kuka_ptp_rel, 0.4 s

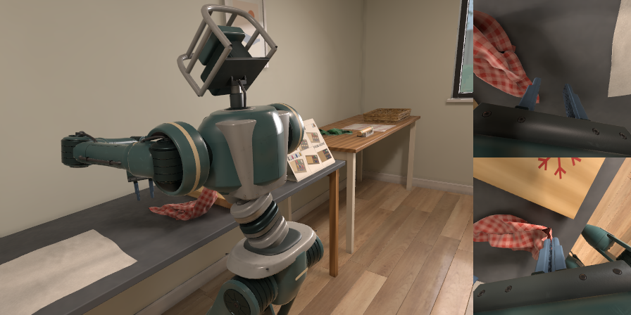R joints 85 51 -82 131 -89 95 135, 331 -165 963, 0 0 -100, -81 -58 0, 2. L joints 94 23 -101 88 -88 80 40, 495 72 918, 3 0 -100, 41 91 2, 41. Torso joints 382. Base. Camera -569 630 1336, 68 -69 -25, -73 -68 -8

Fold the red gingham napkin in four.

R: GRIP(5.2)
L: PTP_REL {A1 -2.96, A2 -7.14, A3 -0.57, A4 -6.32, A5 -0.54, A6 -1.36, A7 16.29}
L: GRIP(37.7)
